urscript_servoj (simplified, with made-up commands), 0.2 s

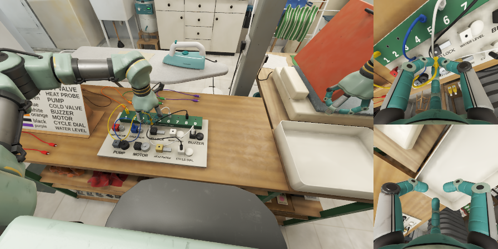R joints 97 56 -93 69 -125 115 -34, 548 -475 1008, 0 0 -100, -99 -15 0, 33, tips 0 -25 132, 21 12 132, -21 12 133. L joints 94 41 -103 104 -119 95 -56, 494 207 927, 0 0 -100, 0 -100 0, 7, tips 0 13 147, 10 -6 146, -9 -6 146. Torso joints 379. Base. Camera 102 8 1408, 62 7 -78, 12 -99 0
right: servoj([1.6854, 0.9858, -1.6191, 1.2005, -2.1890, 2.0014, -0.5986])
right: rq_move(195)
right: set_thumb([0.000, -0.025, 0.132])
right: set_index([0.021, 0.012, 0.132])
right: set_middle([-0.021, 0.012, 0.133])
left: servoj([1.6363, 0.7186, -1.7909, 1.8104, -2.0713, 1.6600, -0.9853])
left: rq_move(242)
left: set_thumb([0.000, 0.013, 0.147])
left: set_index([0.010, -0.006, 0.146])
left: set_middle([-0.009, -0.006, 0.146])
set_torso([0.379])
set_base([0.000, 0.000, 0.0000])

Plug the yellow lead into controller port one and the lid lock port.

right: set_middle([-0.022, 0.012, 0.133])
left: servoj([1.6335, 0.7186, -1.7919, 1.8098, -2.0730, 1.6572, -0.9848])
left: rq_move(241)
left: set_thumb([0.001, -0.007, 0.135])
left: set_index([-0.010, 0.010, 0.130])
left: set_middle([0.010, 0.009, 0.131])
set_base([0.000, 0.000, -0.0004])
